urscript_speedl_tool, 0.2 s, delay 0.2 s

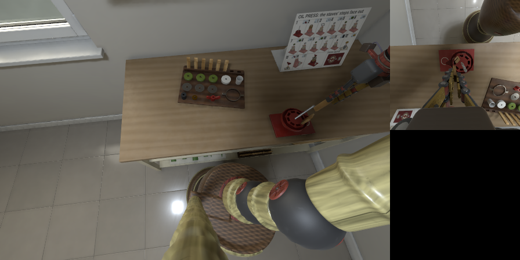R 555 513 337, 0 100 0, -99 0 -13, 6. Base. Camera 779, 0 93 36, 100 0 0

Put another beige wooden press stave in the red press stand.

speedl(in_tool([0.001, 0.001, 0.125, 0.02, 0.02, 0.02]), a=5)
rq_move(255)
set_base([0.000, 0.000, 0.00])
